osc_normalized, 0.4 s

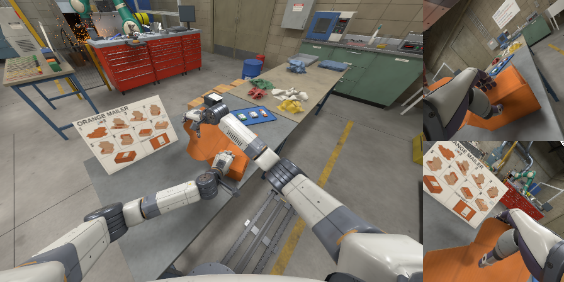R 695 76 997, 22 21 -95, 68 66 31, 96, tips 15 -12 123, 21 106 124, 4 106 125, -13 107 122, -27 103 103. L 539 -108 887, 49 -28 -83, -72 41 -56, 46, tips 15 -16 124, 21 -78 126, 4 -77 125, -12 -78 122, -28 -80 109. Base. Head -2 45. Camera 131 -4 1459, 71 -3 -70, -4 -100 0

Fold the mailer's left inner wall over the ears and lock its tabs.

[-0.147, -0.254, 0.205, -0.032, 0.044, 0.002, -1.00, 0.000, 0.000, 0.000, 0.000, 0.000, 0.000, 0.000, 0.000, 0.000, 0.000, 0.000, 0.000, 0.000, 0.000, 0.000, 0.000, 0.000, 0.000, 0.000, 0.000, 0.000, 0.05, 0.000, 0.000, 0.000, 0.000, 0.000, 0.000, 0.000, 0.000, 0.000, 0.000, 0.000, 0.000, 0.000, 0.000, 0.000, 0.000, 0.000, 0.000, 0.000, 0.000]
